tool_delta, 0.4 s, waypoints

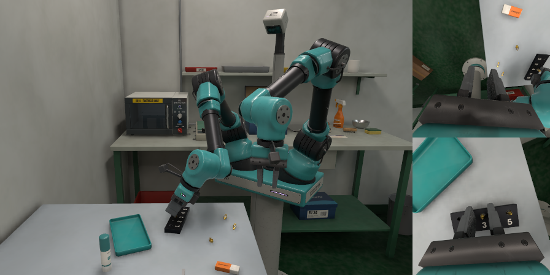R -105 479 905, -51 85 9, 15 -2 99, 26. L 170 323 766, -2 100 -5, -96 0 29, 28. Camera 526, 0 25 97, 100 -1 0

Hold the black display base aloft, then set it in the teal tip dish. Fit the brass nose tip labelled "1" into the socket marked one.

R505509487510491470545 L496507511
